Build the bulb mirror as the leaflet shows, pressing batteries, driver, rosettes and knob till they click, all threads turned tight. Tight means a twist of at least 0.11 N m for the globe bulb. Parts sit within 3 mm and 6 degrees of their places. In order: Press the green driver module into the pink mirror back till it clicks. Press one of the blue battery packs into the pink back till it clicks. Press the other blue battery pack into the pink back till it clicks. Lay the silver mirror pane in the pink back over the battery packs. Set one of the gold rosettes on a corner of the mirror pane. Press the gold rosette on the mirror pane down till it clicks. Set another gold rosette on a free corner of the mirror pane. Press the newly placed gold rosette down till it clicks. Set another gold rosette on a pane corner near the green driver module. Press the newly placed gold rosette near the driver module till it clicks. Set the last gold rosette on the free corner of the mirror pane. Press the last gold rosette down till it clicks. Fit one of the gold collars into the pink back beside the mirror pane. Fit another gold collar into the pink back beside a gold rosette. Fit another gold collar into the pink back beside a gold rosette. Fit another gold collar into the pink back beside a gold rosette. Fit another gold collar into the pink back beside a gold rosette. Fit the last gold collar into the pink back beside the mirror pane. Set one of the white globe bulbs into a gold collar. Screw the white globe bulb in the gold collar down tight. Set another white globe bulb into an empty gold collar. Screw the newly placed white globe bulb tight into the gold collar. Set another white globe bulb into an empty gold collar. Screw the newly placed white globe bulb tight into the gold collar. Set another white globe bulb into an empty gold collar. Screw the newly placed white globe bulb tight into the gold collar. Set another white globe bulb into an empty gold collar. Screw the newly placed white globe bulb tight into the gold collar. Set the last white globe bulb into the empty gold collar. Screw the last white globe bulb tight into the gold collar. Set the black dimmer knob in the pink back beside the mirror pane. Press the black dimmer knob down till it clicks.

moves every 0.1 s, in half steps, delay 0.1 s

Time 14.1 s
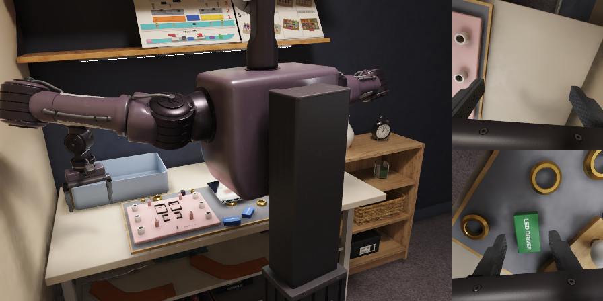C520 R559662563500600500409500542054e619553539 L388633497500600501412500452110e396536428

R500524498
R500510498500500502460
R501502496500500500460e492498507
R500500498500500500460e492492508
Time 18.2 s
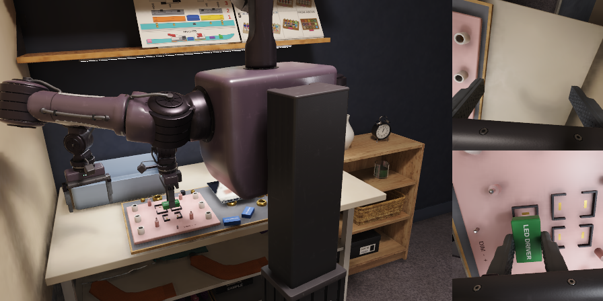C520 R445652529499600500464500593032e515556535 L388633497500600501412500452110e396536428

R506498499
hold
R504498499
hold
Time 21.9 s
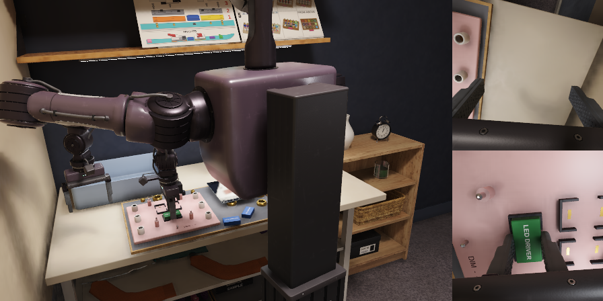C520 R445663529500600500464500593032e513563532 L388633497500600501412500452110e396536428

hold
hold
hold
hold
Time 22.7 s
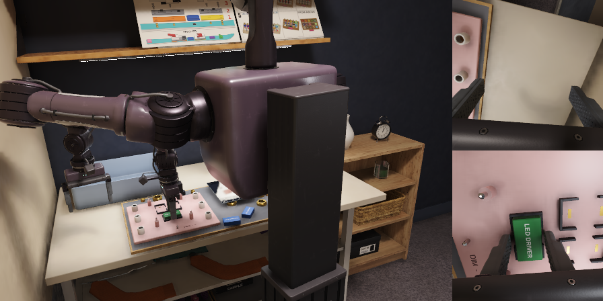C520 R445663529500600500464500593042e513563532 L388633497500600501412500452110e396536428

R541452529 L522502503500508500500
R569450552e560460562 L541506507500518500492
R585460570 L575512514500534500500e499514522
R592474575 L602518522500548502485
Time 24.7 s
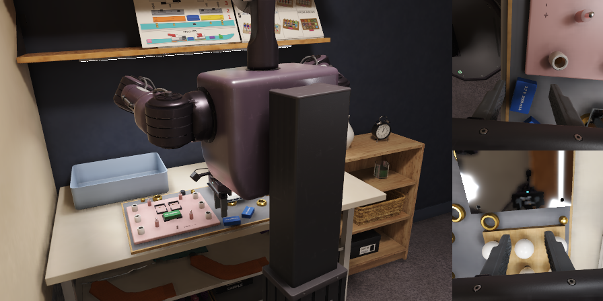C520 R519639592500600500464500593042e579542558 L493656520500600499469500595056e436546496

L522504501500512500500
L506500499500504498497
L498498498502500498497
L497498497500498500497
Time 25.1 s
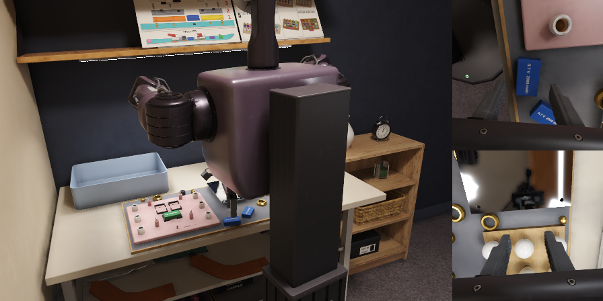C520 R518638592500600500464500593042e578542558 L500658522500600500481500598056e443547499

hold
L500500498500500500500
hold
hold
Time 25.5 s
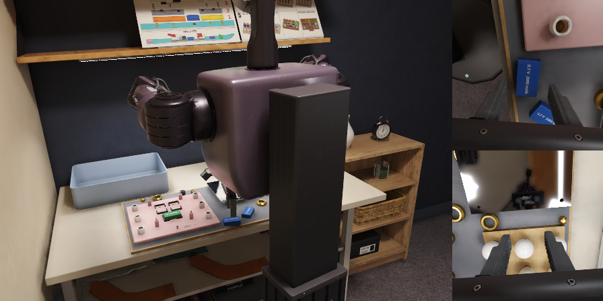C520 R518638592500600500464500593042e579542558 L499658522500600500480500598053e442547499

hold
hold
L498498498
R497498495
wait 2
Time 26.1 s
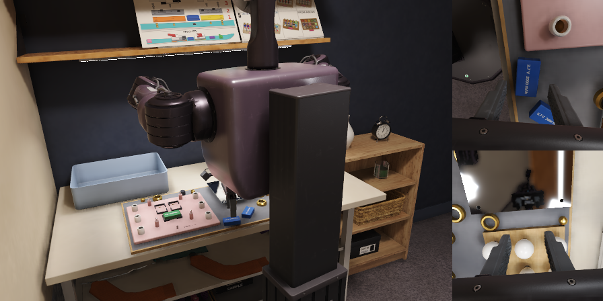C520 R518638592500600500464500593042e578542558 L499658522500600500480500598053e442547499

R498498498 L497500497
hold
hold
L501512496
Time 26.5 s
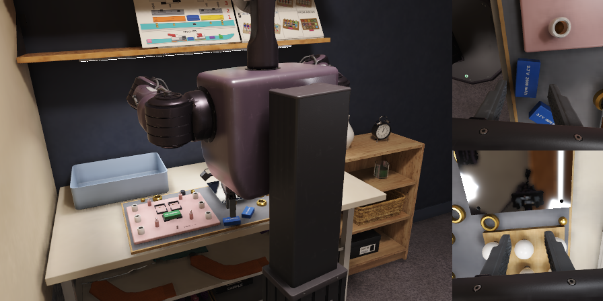C520 R518638592500600500464500593042e578542558 L499658522500600500480500598053e442547499

L501530496
L499536496
L498534498
L498524498
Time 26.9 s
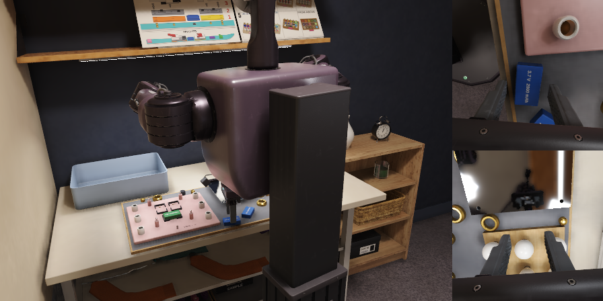C520 R518639592500600500464500593042e578542558 L499664522500600500480500598053e443550499

L499512496502500500460
L498502498502500500460
L500498498500500500460
L500498498
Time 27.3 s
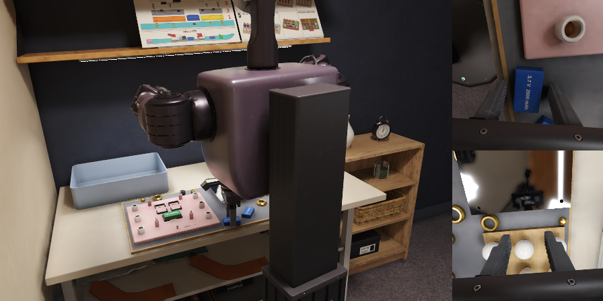C520 R518638592500600500464500593042e578542558 L499667522500600500480500598053e444553499

hold
hold
hold
L498498498500500500460
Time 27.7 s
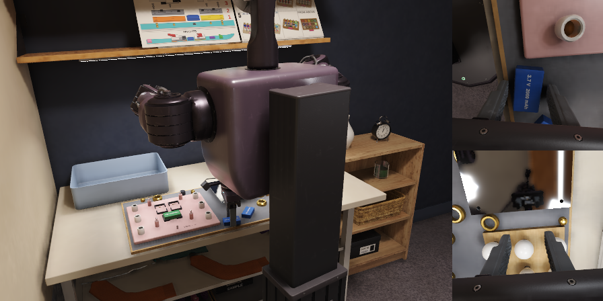C520 R518639592500600500464500593042e578542558 L499667522500600500480500598042e444553500

L498498498500500500466
hold
hold
L500482498
L498464498500502500500
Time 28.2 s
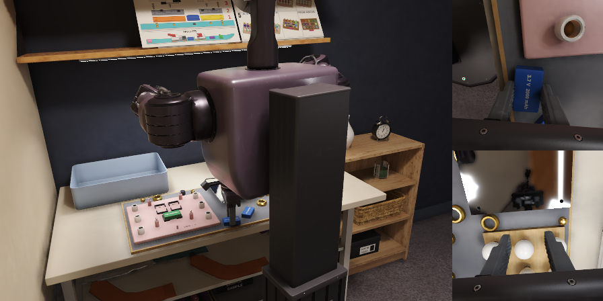C520 R518639592500600500464500593042e578542558 L499667522500600500480500598033e444553500

L480446508500516500500e483454494
L455436519500532500500e474436488
L427452533500552500500e463438480
L405480543500568500500e466454478
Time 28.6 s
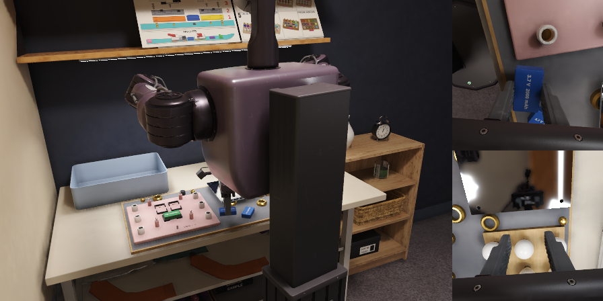C520 R518638592500600500464500593042e578541558 L494656524500600500493500600033e440543498

L395494549500574500500e472462480
L394494553500576500500e475476482
L397494551500578500500e463504480
L397494549502578500500e458524478
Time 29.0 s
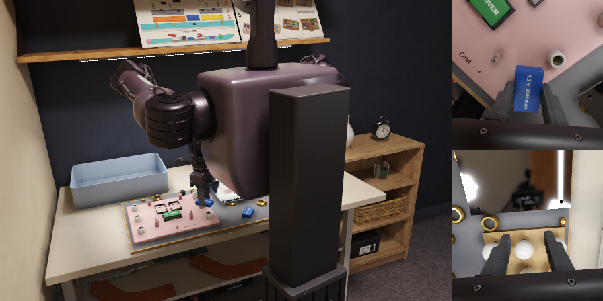C520 R518639592500600500464500593042e578542558 L472653535500600500546500589033e433535493

L400496546502574500500e465530482
L407496541502570502500e478528489
L432496530500554502500e489524495
L457496519500534500500e494522499
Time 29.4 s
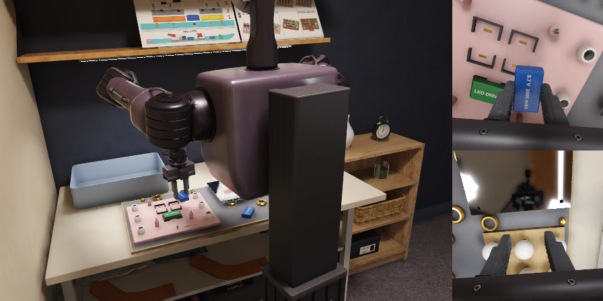C520 R518638592500600500464500593042e578542558 L450652546500600500586500551033e425539489

L480496508500516500500
hold
hold
hold
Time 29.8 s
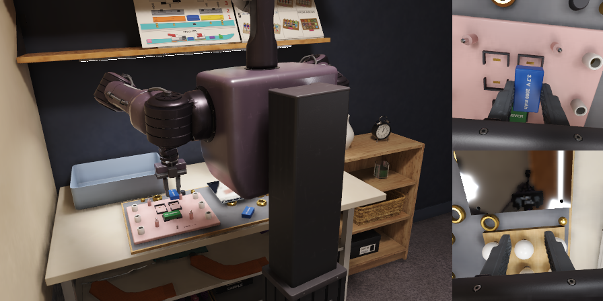C520 R518638592500600500464500593042e578542558 L444652549500600500593500536033e424542488

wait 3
L501498496
hold
hold
L500516500503502497500
L502532502505502495500
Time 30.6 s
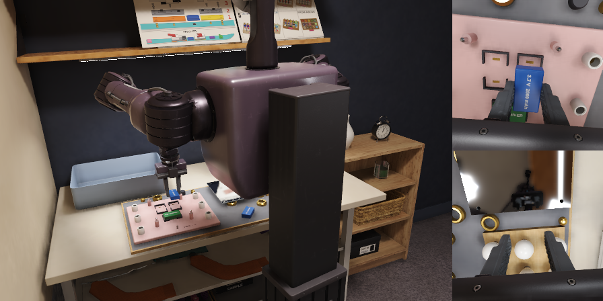C520 R518638592500600500464500593042e578542558 L444652549500600500593500537033e424542488

L502538500505500497500
L500534500504500499500e499536504
L500522500e500532500
L500510498e502522502
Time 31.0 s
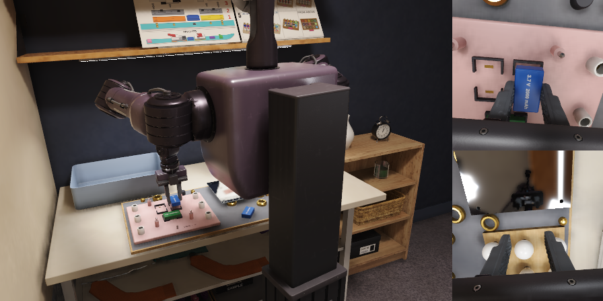C520 R518639592500600500464500593042e578542558 L445660550502600503593497536033e423548488

L501504496
hold
L499500494
L497500493
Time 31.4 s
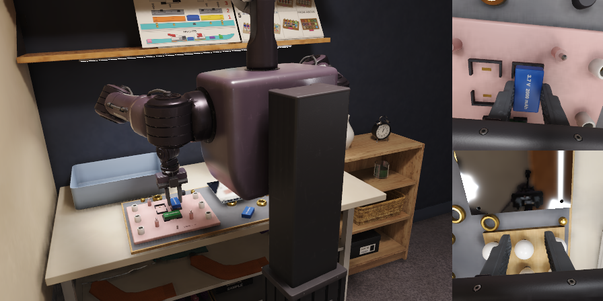C520 R518638592500600500464500593042e578542558 L445661550502600503593497536033e423550488

L496500491
hold
L496500491498500502500
L497502493495500503500
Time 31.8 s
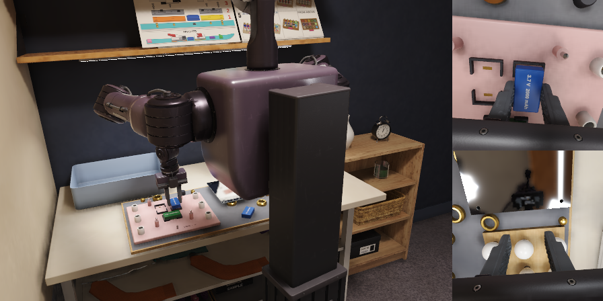C520 R518639592500600500464500593042e578542558 L445661549502600504593496536033e422550487

L499502494495500503500
L501504496495500503500
L501510496
L501516496
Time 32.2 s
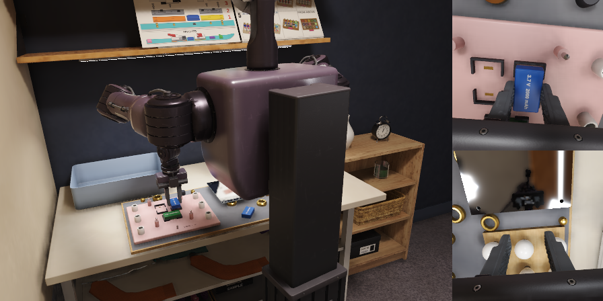C520 R518638592500600500464500593042e578542558 L444662549500600501593499536033e424550489

L501522496
L499528496
L499532496
L499536496
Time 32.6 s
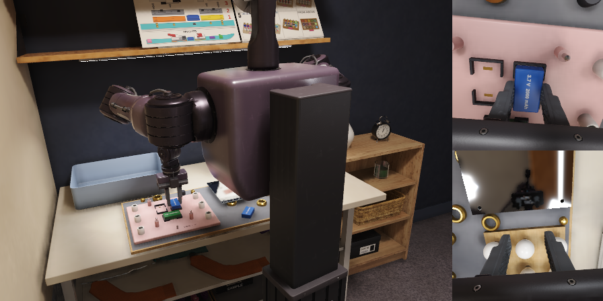C520 R518638591500600500464500593042e578542558 L445662549500600501593500536033e425551490

L499536496
hold
hold
L499514496
